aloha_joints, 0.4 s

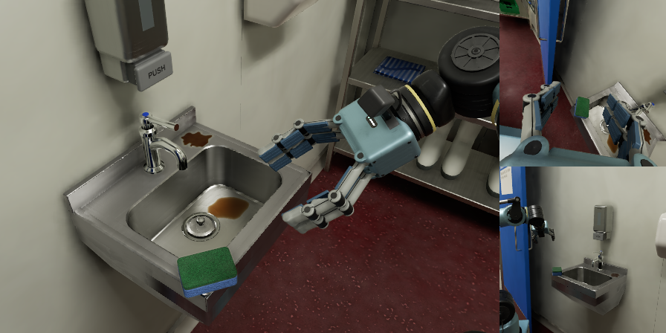R joints -18 -44 77 52 70 93, 464 260 1123, 10 81 -58, 99 -1 16, 90. Camera 118 421 1482, 72 -23 -65, -28 -96 3
[-0.309, -0.767, 1.350, 0.902, 1.214, 1.623, 0.75]

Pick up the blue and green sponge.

[-0.502, -0.609, 1.555, 0.634, 1.185, 1.882, 0.75]
